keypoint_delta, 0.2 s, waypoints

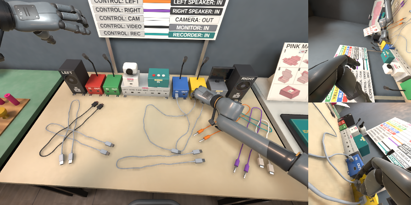R 223 562 511, -3 78 62, -72 -45 53, 0, tips 9 35 123, 24 56 124, 6 45 63, -14 43 56. L -270 199 448, 5 68 74, -95 26 -18, 96, tips 17 13 122, 29 -106 123, 6 -107 125, -18 -107 121. Base. Head 0 50. Camera 601, 0 77 64, 100 0 0

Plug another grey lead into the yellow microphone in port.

R501503512500500500500500500t512531486i497472484r500500500 L500501503500501500500501500 B500500500
